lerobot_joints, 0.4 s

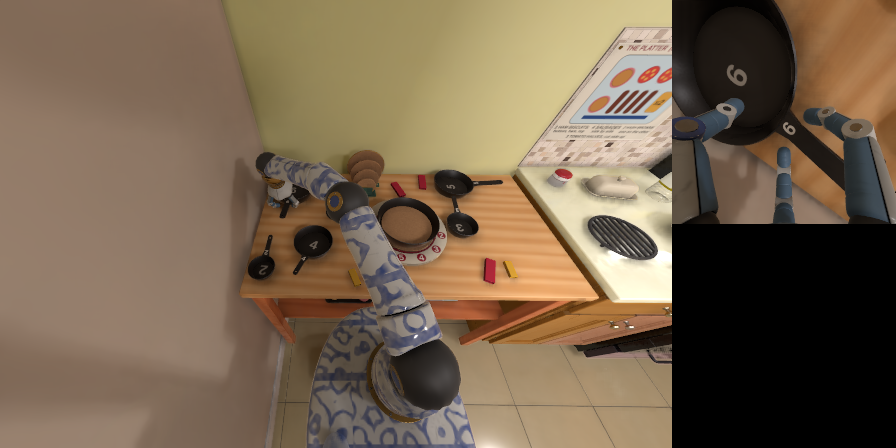R joints -18 69 43 48 -58 63 -122, 661 354 46, 32 -1 -95, -95 3 -32, 70, tips 0 -58 146, 30 17 146, -33 19 147. Torso joints 570. Base. Head 0 52. Camera 15 151 707, 62 0 -78, 0 -100 0
{"j1.pos": -18.5, "j2.pos": 68.9, "j3.pos": 43.0, "j4.pos": 48.5, "j5.pos": -57.8, "j6.pos": 63.5, "j7.pos": -121.7, "grip.pos": 50, "thumb_x.pos": 0.0, "thumb_y.pos": -58.2, "thumb_z.pos": 146.5, "index_x.pos": 29.6, "index_y.pos": 16.8, "index_z.pos": 146.5, "middle_x.pos": -32.6, "middle_y.pos": 18.7, "middle_z.pos": 146.6, "t1.pos": 569.6, "forward.pos": 0.0, "left.pos": 0.0, "turn_left.pos": 0.0, "pan.pos": 0.0, "tilt.pos": 51.6}

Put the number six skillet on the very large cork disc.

{"j1.pos": -18.6, "j2.pos": 70.4, "j3.pos": 42.0, "j4.pos": 49.1, "j5.pos": -58.4, "j6.pos": 61.3, "j7.pos": -120.7, "grip.pos": 50, "thumb_x.pos": 0.0, "thumb_y.pos": -57.7, "thumb_z.pos": 147.2, "index_x.pos": 29.6, "index_y.pos": 16.9, "index_z.pos": 146.4, "middle_x.pos": -32.7, "middle_y.pos": 18.7, "middle_z.pos": 146.5, "t1.pos": 569.6, "forward.pos": 0.1, "left.pos": -0.1, "turn_left.pos": 0.0, "pan.pos": 0.0, "tilt.pos": 51.6}
